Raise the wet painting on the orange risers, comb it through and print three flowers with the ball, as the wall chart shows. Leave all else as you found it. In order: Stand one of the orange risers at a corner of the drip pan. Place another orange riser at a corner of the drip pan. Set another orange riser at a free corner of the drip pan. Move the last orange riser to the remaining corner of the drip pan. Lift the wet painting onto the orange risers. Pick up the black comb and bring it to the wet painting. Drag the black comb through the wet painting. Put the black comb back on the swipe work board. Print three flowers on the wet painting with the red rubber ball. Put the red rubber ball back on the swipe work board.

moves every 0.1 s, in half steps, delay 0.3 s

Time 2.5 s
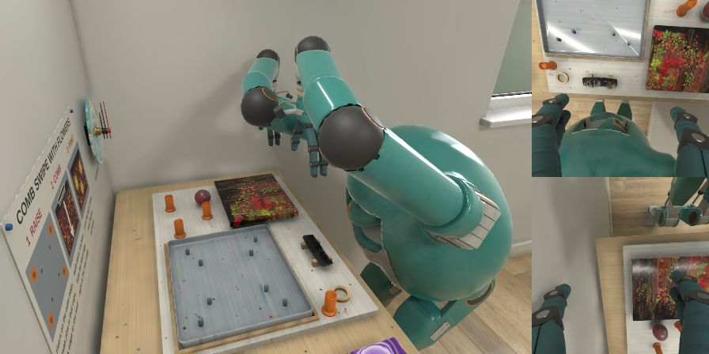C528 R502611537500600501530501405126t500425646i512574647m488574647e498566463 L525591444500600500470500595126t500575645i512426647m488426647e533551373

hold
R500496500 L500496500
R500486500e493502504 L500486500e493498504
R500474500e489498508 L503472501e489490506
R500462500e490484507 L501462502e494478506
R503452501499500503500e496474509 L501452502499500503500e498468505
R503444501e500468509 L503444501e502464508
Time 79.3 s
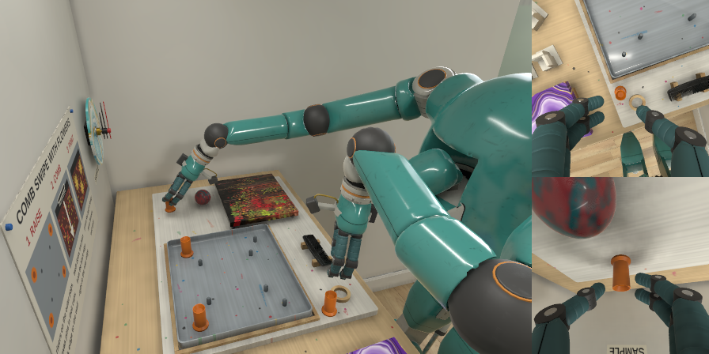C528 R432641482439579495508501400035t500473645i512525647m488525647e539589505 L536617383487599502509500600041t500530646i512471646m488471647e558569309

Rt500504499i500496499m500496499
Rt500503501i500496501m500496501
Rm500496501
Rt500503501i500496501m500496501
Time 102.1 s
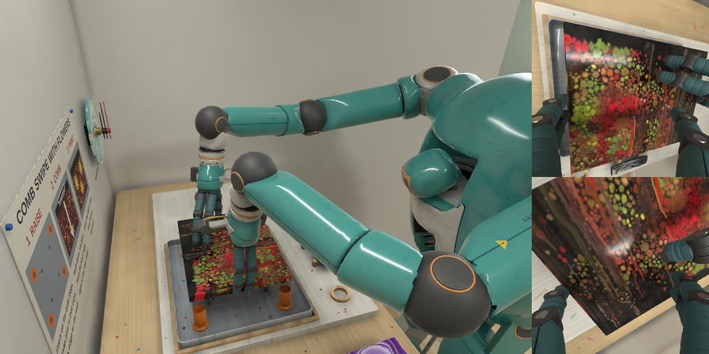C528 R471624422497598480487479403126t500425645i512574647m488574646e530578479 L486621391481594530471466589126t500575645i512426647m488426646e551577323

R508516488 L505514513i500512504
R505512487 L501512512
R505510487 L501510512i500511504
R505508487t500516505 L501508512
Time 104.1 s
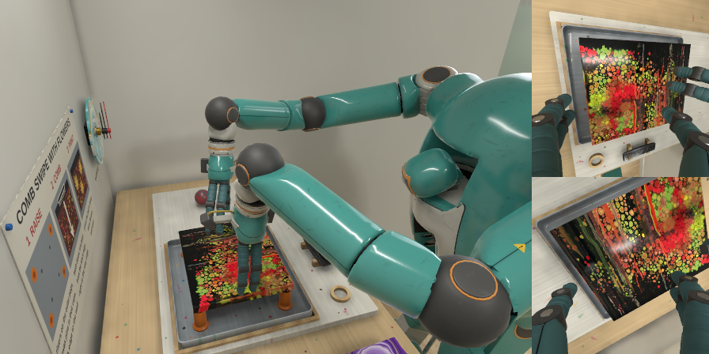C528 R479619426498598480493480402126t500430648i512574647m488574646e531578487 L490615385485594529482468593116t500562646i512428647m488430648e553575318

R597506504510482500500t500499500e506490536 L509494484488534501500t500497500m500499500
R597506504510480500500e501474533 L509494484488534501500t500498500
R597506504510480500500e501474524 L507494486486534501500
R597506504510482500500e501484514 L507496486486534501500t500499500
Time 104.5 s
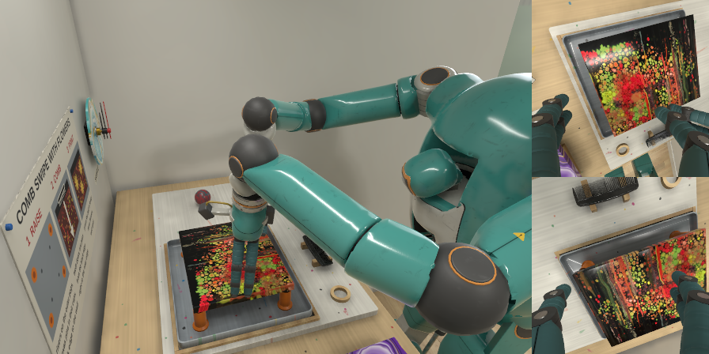C528 R503620427500599489508489401126t500425645i512574647m488574646e534581498 L493614381493597523510478597110t500554645i512426646m488427647e552571319

R595512502510482500500e497480507 L509494486488534501500t500507501i500502501m500501501
R588526502510482498500e498490500 L509496484487534499500t500505501i500505502m500505502
R564544501506488499500 L509494484488534501500t500502500i500508500m500508500
R537562502504494499500 L509494486488534501500t500495499i500511499m500510499
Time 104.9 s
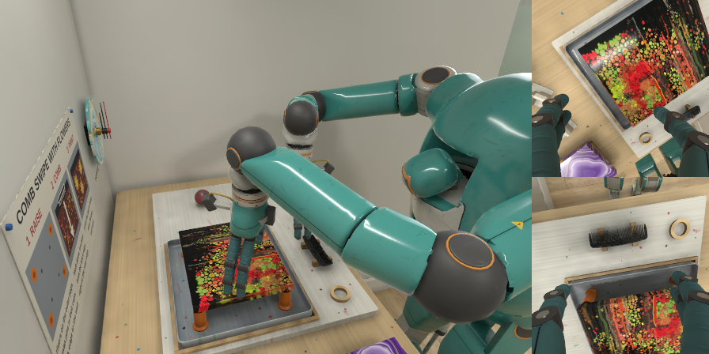C528 R524622428499600497523497403126t500425645i512574647m488574646e534576502 L495612378497599514536488592110t500554646i512426647m488427647e551568320

R516556501 L509496486488532501500i500509499m500509499
R504538499 L508494488488528501500i500510499m500510499
R500518500 L506496491492522500500i500511500m500511500
L503498493494514499500t500498500i500511500m500511500
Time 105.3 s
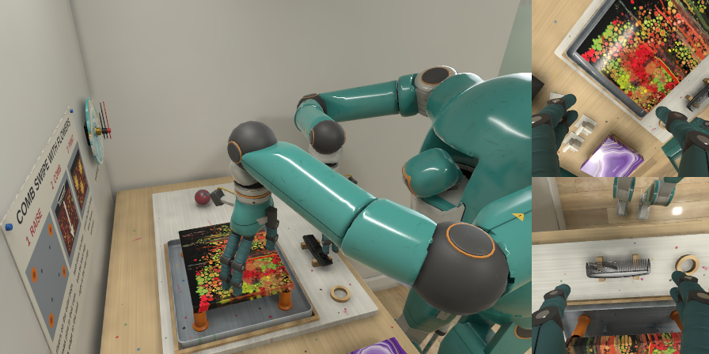C528 R534633428500600501529501404126t500425645i512574647m488574646e535581502 L497611374500600505559496581098t500553645i512438647m488438647e550565320

L501498496t500496500i500512500m500512500
R498500500 L500500500500502500500t500495500i500512500m500512500
Lt500494500i500512500m500512500
Lt500493500i500512500m500512500
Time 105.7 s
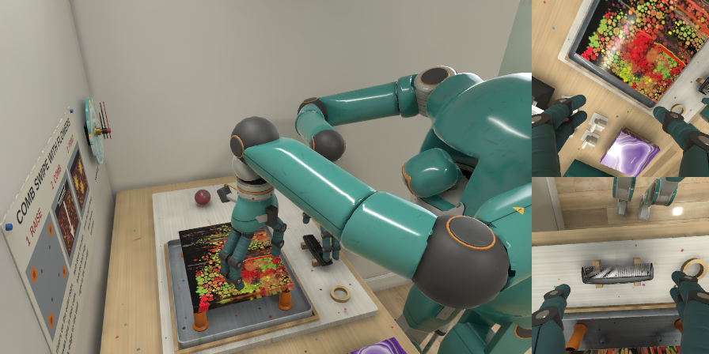C528 R534635428500600500528500404126t500425645i512574647m488574646e536582502 L498611372500600500568500574083t500551645i512451647m488451647e550563321

Lt500493500i500512500m500512500
Lt500492500i500512500m500512500
Lt500489500i500512500m500512500
Lt500488500i500507500m500505500
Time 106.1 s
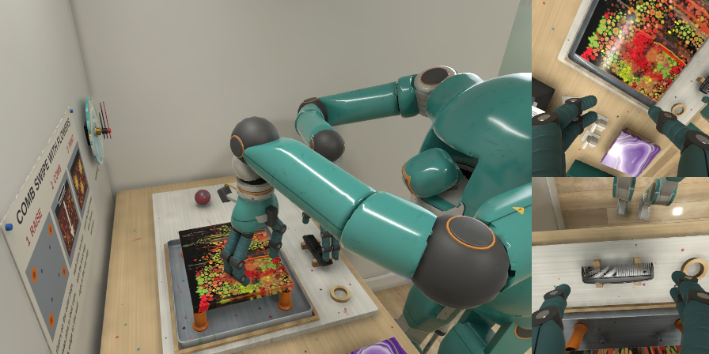C528 R534635428500600500528500404126t500425645i512574647m488574646e536582502 L498611372500600501568499573060t500543645i512465647m488466647e550564321

Lt500488500i500506500m500506500
Lt500488500i500504500
Lt500497499i500505499m500505499
Lt500499500i500501500m500501500
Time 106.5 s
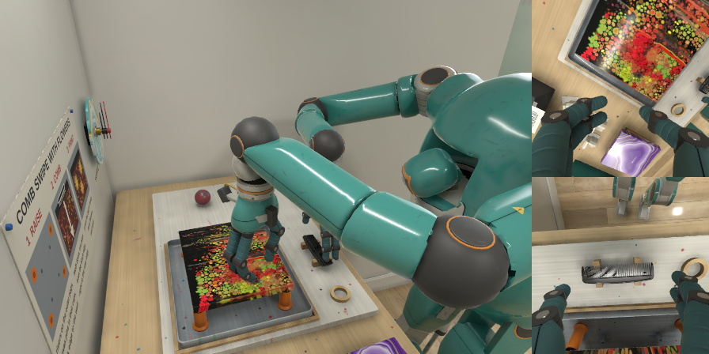C528 R534635428500600500528500404126t500425645i512574647m488574646e536582502 L498611372500600501568499573037t500530646i512476647m488476647e550564321

R500508502500498500500 Lt500498500i500502500m500502500
R503520503 Lt500493499i500504499m500504499
R503532505 Lt500497500i500499500m500499500
R501538506500498500500 Li500498500m500499500
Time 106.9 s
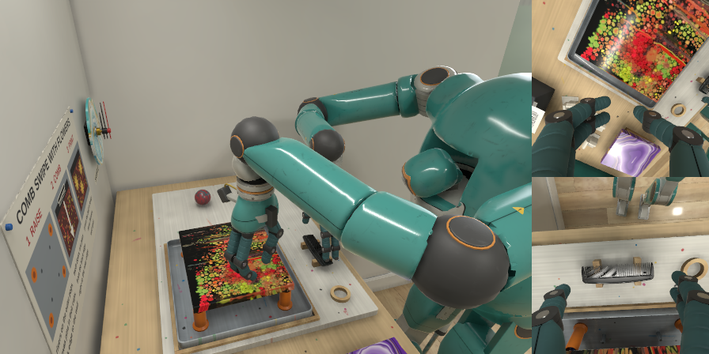C528 R534636428500600500529500404126t500425645i512574647m488574646e536583502 L498611372500600501568499573029t500525645i512479647m488479647e550564321

R501534506
R500524502 Li500499500
R500514500
hold
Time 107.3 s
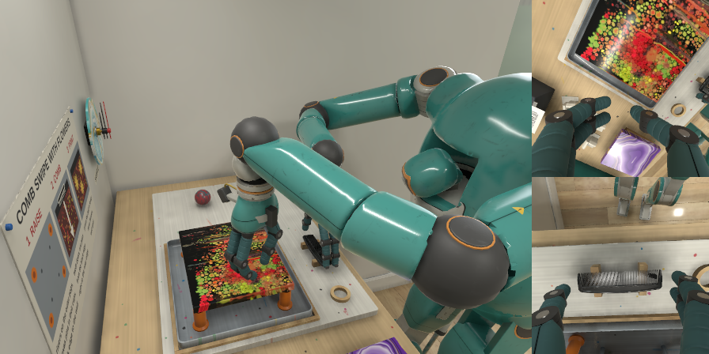C528 R535643430500600501530500405126t500425645i512574647m488574646e538586503 L498611372500600501568499573025t500522645i512479646m488480646e550564321

hold
Rt500505500i500495500m500494500
hold
Rt500505500i500496500m500495500
Rt500504500i500496500m500495500
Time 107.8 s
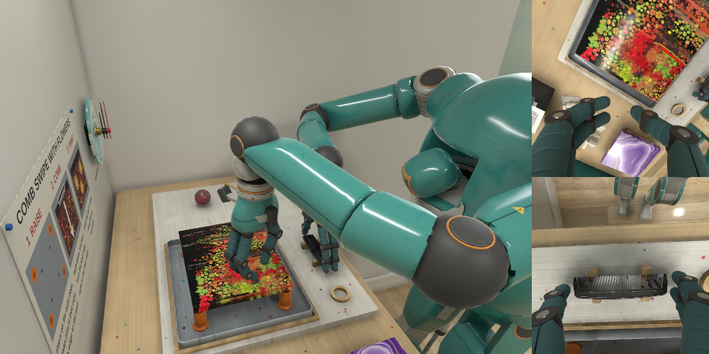C528 R535645430500600500530500405126t500426646i512573647m488572647e538587503 L498611372500600501568499573025t500522645i512479646m488480646e550564321

Ri500496500m500495500
Rt500498500i500496500m500499500
Rt500501501i500501500m500498501
Rt500508502i500498501m500495502
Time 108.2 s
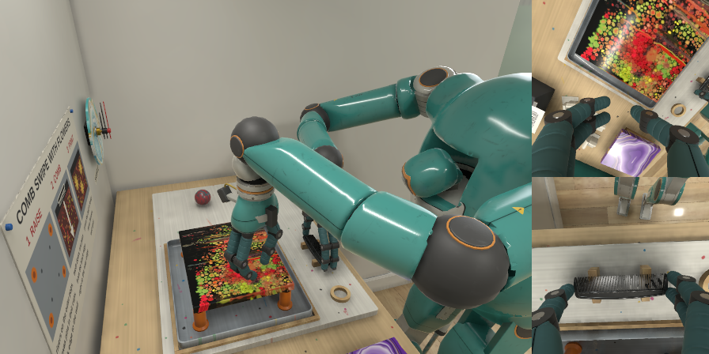C528 R535645429500600500530500405119t500431645i512567647m488566646e538587503 L498611372500600501568499573025t500522645i512479646m488480646e550564321

Rt500514503i500492502m500490502
Rt500515503i500489502m500488502
Rm500487502
Rt500514502i500489502m500487502
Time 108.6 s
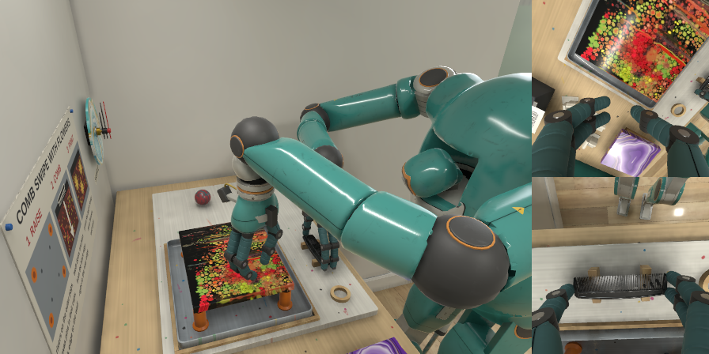C528 R535645430500600501530500405117t500432646i512566647m488566647e538587503 L498611372500600501568499573025t500522645i512479646m488480646e550564321

hold
Rt500515503
hold
R500496500
R500482500 L499498504500502498500
R500466500498500502500 L498498511502504498500
R498454498494498511500 L497496517503504497500
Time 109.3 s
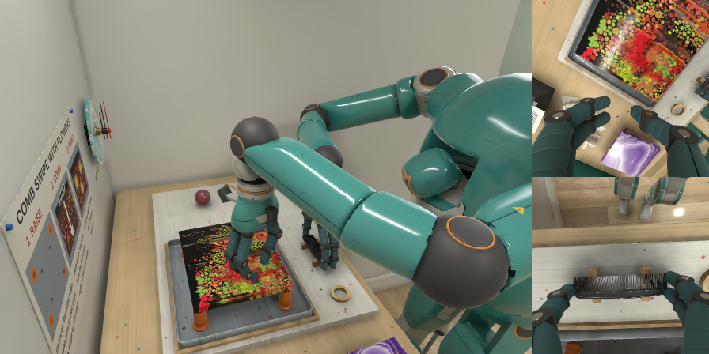C528 R535645429500600501530500405116t500432646i512565647m488565647e538587503 L498611372500600501568499573025t500522645i512479646m488480646e550564321

R497448495490498522500 L496496521503506495500
R495448495487496527500 L495494526505508495500
R495450495486496530500 L494494530505508493500
R494452493486496532500 L493492536507510492500
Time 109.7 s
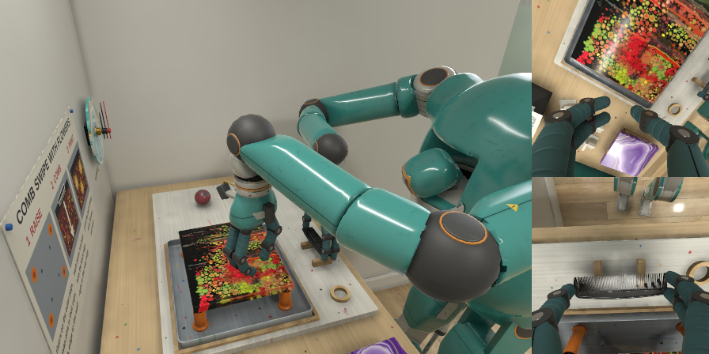C528 R534635429491600497531500405116t500432646i512565647m488565647e537583505 L497610376503600502571496571025t500522645i512479646m488480646e548563324

R491454494487496533500 L492492539507510492500
R486460493487496533500 L492490540506510491500
R479468490486496532500 L493490542506512491500
R468478484486496532500 L491492543507512492500
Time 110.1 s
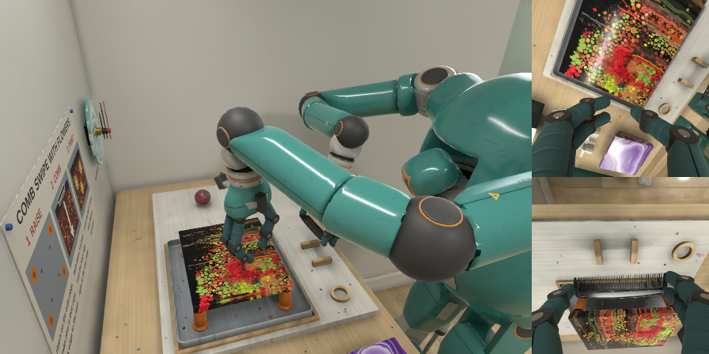C528 R532626428470595487534498406116t500432646i512565647m488565647e537579508 L496609382508599506574490566025t500522645i512479646m488480646e546563329

R461488482486494532500 L490492541507512492500
R455492479486494532500 L492490540508512490500
R453496479487496533500 L492490540508510490500
R451498480487496533500 L490492541507510492500
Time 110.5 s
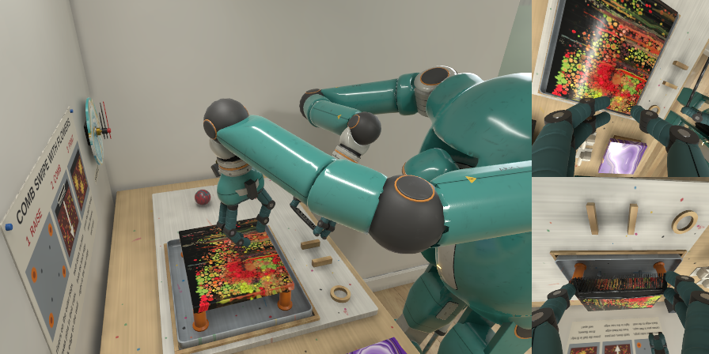C528 R524619424446581476538498408116t500432646i512565647m488565647e538579510 L494606393517598510579480557025t500522645i512479646m488480646e542561342

R452498477486496532500 L492494539507510492500
R450498478484496532500 L493492534505510493500
R450496478485494534500 L494492528505508495500
R453496481486496532500e509522504 L495494524503506495500
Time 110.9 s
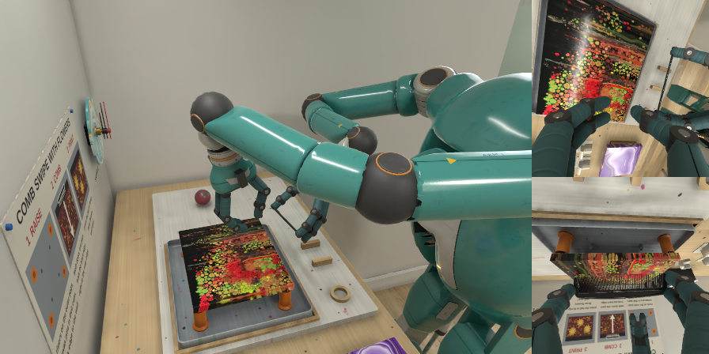C528 R514618420431565468541498409116t500432646i512565647m488565647e540582511 L493605401524596514582472550025t500522645i512479646m488480646e541559351

R459498482487496527500e506520501 L496496519503506495500
R470498486492496520500e508518498 L497498513
R480498492495498513500e506512499 L498498509502502500500
R491498496498500509500
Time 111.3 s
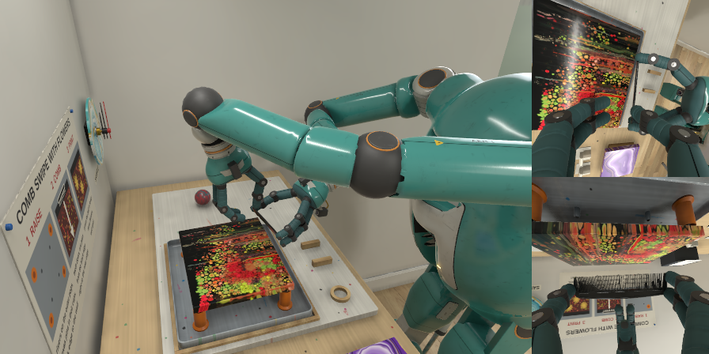C528 R502617415418541459545499410116t500432646i512565647m488565647e543589513 L492603407530594515583466544025t500522645i512479646m488480646e540556365

hold
R500500500
hold
L502502500
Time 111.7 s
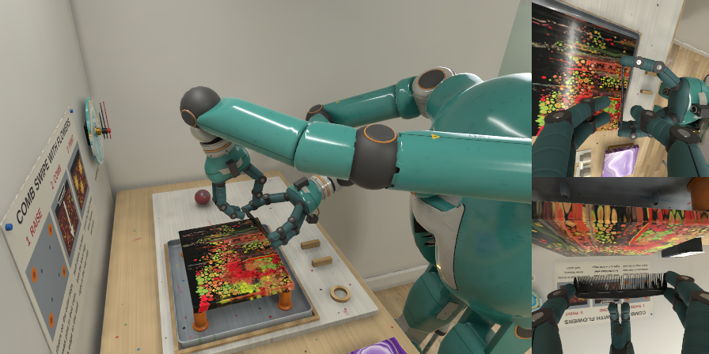C528 R499617413416534458545501411116t500432646i512565647m488565647e543591512 L492603409531594516583465543025t500522645i512479646m488480646e541556367

L510516500
L518528498500498498500t500496500i500504500m500504500
L520534500
L517532503502498500500t500496500i500504500
L513528503t500495499i500504499m500504499
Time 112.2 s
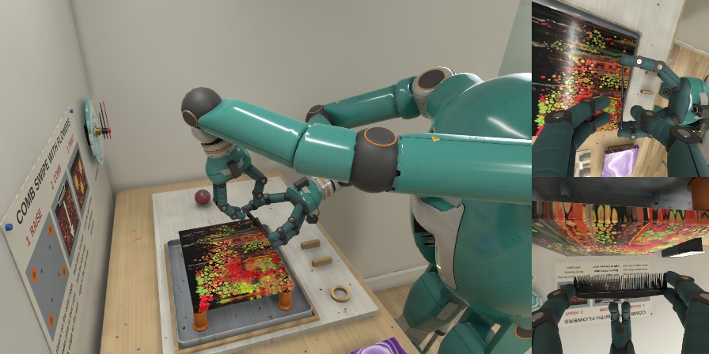C528 R499617414416534458545501411116t500432646i512565647m488565647e543591512 L493605409531594516583465543025t500522645i512479646m488480646e540559363

L507520503t500501500i500499500m500499500
L505510503t500496498i500504499m500504499
Lt500501500i500499500m500499500
L500500500t500496499i500502499m500502499
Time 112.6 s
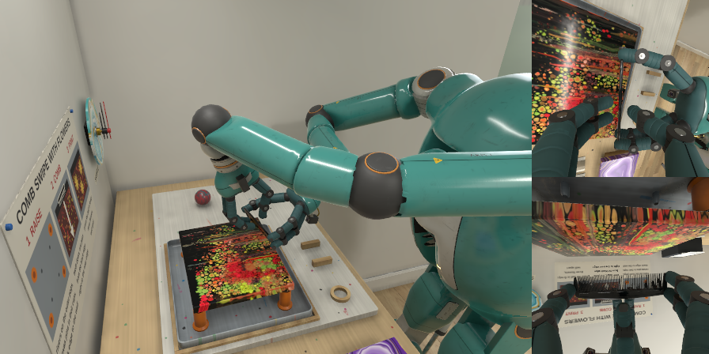C528 R499617413416534458545501411116t500432646i512565647m488565647e543591512 L496612409531594517583465544015t500516645i512484646m488484646e540564358

Lt500499502i500502501m500502501
Lt500498501i500503501m500503501
Lt500497501i500503501m500503501
Lt500495500i500505500m500505500
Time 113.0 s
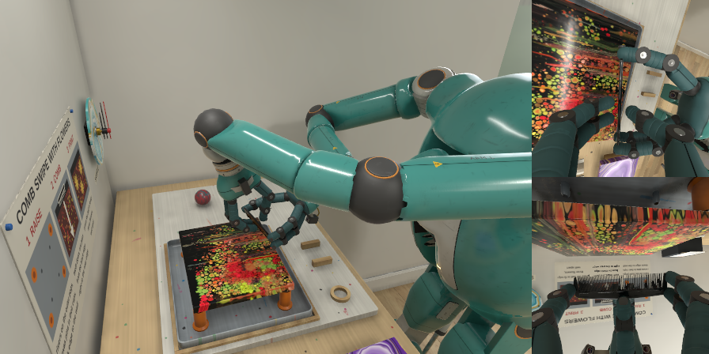C528 R499617413416534458545501411116t500432646i512565647m488565647e543591512 L497612409531594517583465544012t500514644i512485646m488486646e540564358

Li500505500m500505500
Lt500495500i500505500m500505500
Lt500495500i500505500m500502500
Lt500496498i500504498m500504498
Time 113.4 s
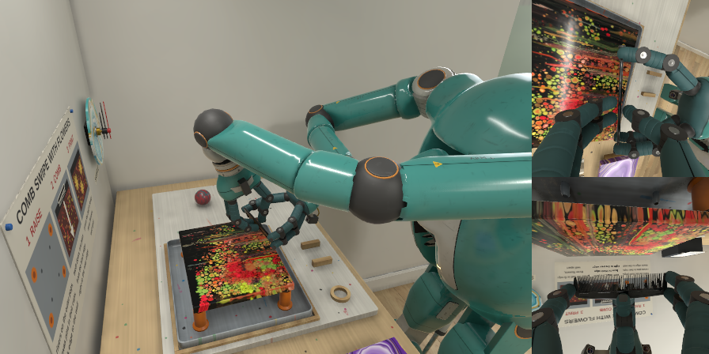C528 R499617413416534458545501411116t500432646i512565647m488565647e543591512 L497612409531594517583465544003t500510645i512490647m488490647e540564358

Lt500488493i500511495m500511495
Lt500480488i500517491m500517491
Lt500479487i500517491m500518491
Lt500479488i500518491
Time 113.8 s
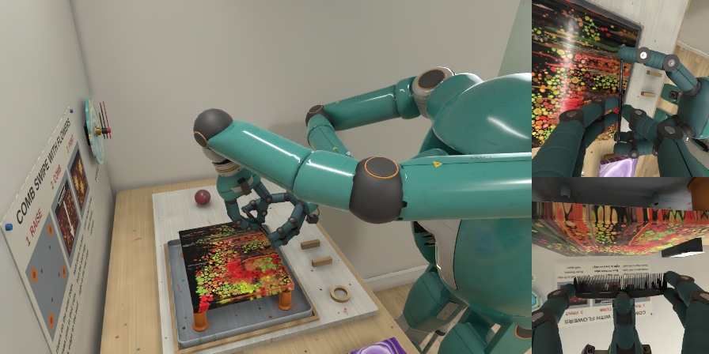C528 R499617413416534458545501411116t500432646i512565647m488565647e543591512 L497612409531594517583465544000t500509646i512491647m488491647e540564358

hold
Lt500480489
hold
Rt500510502i500493501m500492501
Rt500503501i500498501m500498501
Rt500499500i500501500m500501500
Rt500498500i500502500m500502500
Rt500497500i500503500m500503500
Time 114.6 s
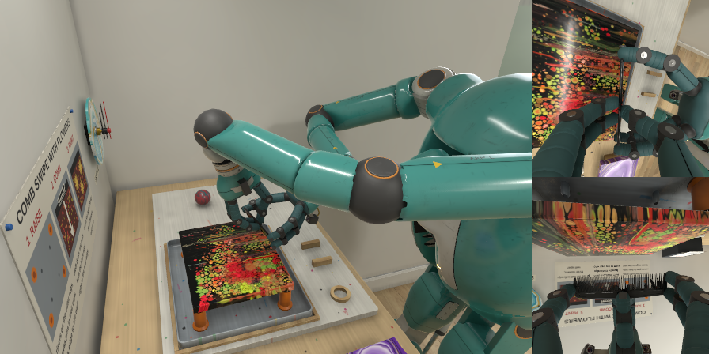C528 R499617413416534458545501411116t500432646i512565647m488565646e543591512 L497613409531594517583465544000t500507644i512492646m488492646e540564358

Rt500496500i500504500m500505500
Rt500495500i500506500m500506500
Rt500497500
hold
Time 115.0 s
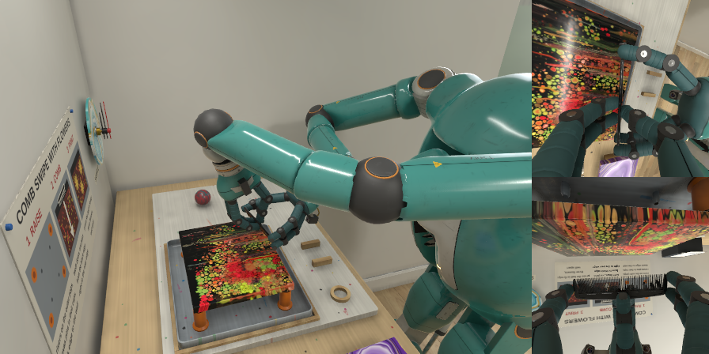C528 R499617414416534458545501411123t500428646i512568647m488568646e543591512 L497612409531594517583465544000t500507644i512492646m488492646e540564358

Ri500501500m500501500
L496500499
L483500495
L467502491498500502500
L452504488496502509500
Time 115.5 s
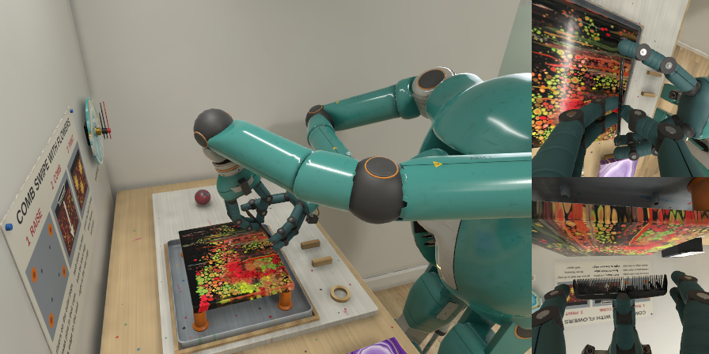C528 R499617413416534458545501411126t500424645i512574647m488574646e543591512 L497612409531594517583465544000t500507644i512492646m488492646e540564358

R498500502t500505500i500496500m500495500 L446506485493504516500
R494498518499500496500t500513500i500488500m500487500 L452508486490506522500
R485500536502502491500i500489500m500488500 L458510486487508527500
R473500557503506487500t500510500i500490500m500488500 L461512488488508529500
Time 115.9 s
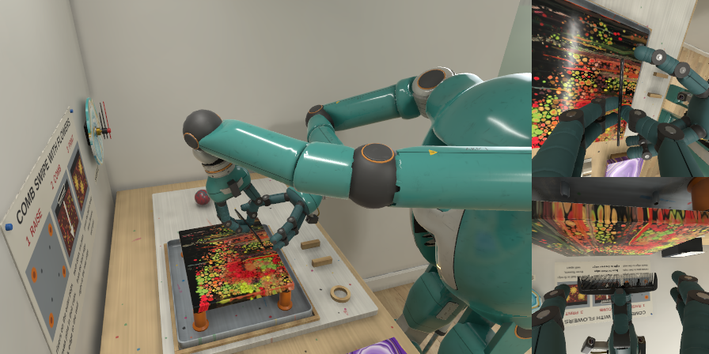C528 R499617413416534458545501411126t500425646i512574647m488574646e543591512 L488613407527595515584469543000t500507644i512492646m488492646e541560370

R463498577505508485500t500507500i500489500m500488500 L461512490488508529500
R459500588506508482500t500505500i500489500m500488500 L463514491488508529500
R460500592506508482500t500505499i500490499m500488500e527430562 L463514491488508529500
R459500595506508480500t500506499i500489499m500489500 L463514489488508529500
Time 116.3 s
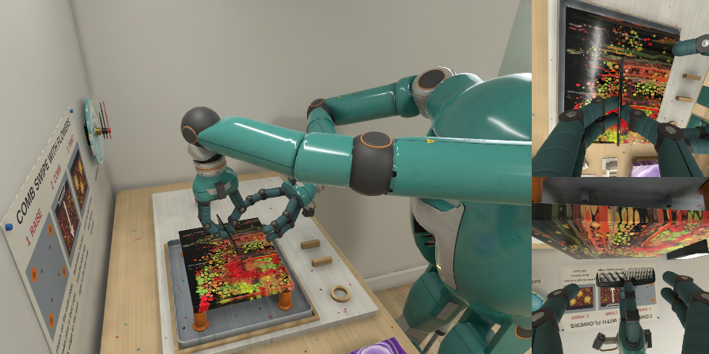C528 R495617423418541461542498409104t500439646i512560647m488559647e546583522 L478616404508600505591490540000t500507644i512492646m488492646e540560367

R456498593506508480500t500508500i500490500m500495500 L463512489488508531500
R458500593506508480500t500509500i500495500m500495500 L467514489490506529500
R458498593506508480500t500509500i500496500 L470512492491506524500
R457500595506508480500t500498500i500498500m500499500 L476508493492504518500
